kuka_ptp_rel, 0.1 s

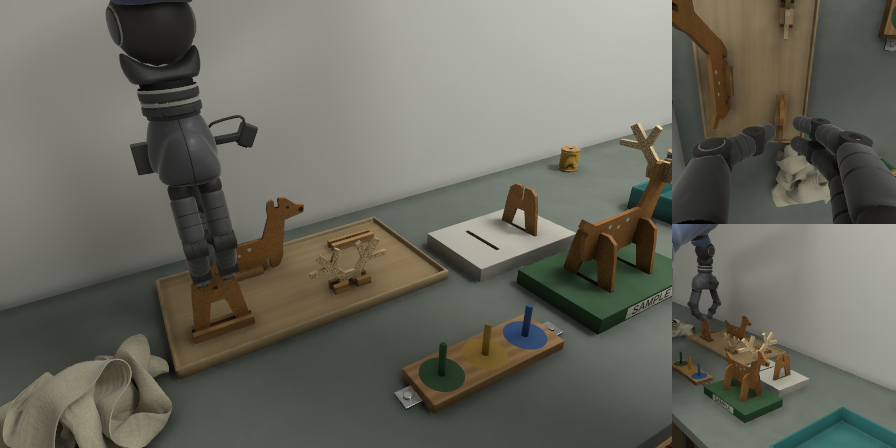R joints 119 6 -122 89 -62 30 14, 795 91 117, -3 1 -100, -93 36 3, 20, tips 0 -22 176, 15 20 178, -15 20 178. Torso joints 565. Base. Camera 358 310 392, 62 -63 -46, -74 -67 -7

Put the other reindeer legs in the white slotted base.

PTP_REL {A1 -0.77, A2 0.03, A3 -0.14, A4 0.12, A5 0.30, A6 -0.83, A7 0.14}
GRIP(14.9)
SET_thumb({thumb_x 0.0, thumb_y 2.3, thumb_z -1.2})
SET_index({index_x 0.0, index_y -1.4, index_z -1.3})
SET_middle({middle_x 0.0, middle_y -2.3, middle_z -1.3})
